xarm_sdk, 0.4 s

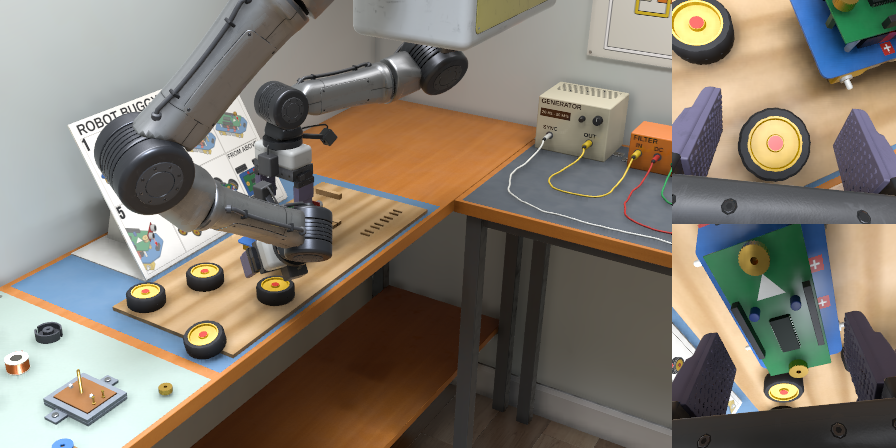R 338 -16 970, -2 2 -100, -99 12 2, 80. L 262 118 929, 70 -37 -61, -47 -88 0, 82. Base. Camera -602 1200 1672, 51 -74 -44, -83 -56 -1
right.set_servo_cartesian([337.8, -16.4, 970.4, 178.8, 1.0, -97.2])
right.set_gripper_position(721)
left.set_servo_cartesian([262.3, 118.4, 929.2, 179.9, -52.1, -27.8])
left.set_gripper_position(742)
base.move(0.0, 0.0, 0.0)

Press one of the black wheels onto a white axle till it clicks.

right.set_servo_cartesian([338.2, -12.8, 960.5, 180.2, -0.1, -91.0])
left.set_servo_cartesian([262.2, 118.3, 929.2, 179.9, -52.1, -27.8])
